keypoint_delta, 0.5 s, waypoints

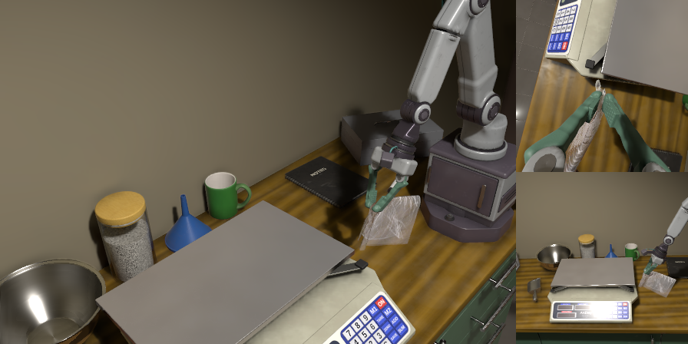R 230 628 867, -36 90 -25, -67 -7 73, 2. Camera 844, -2 52 85, 100 4 0

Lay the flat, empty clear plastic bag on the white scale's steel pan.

R467422523512496481504499487
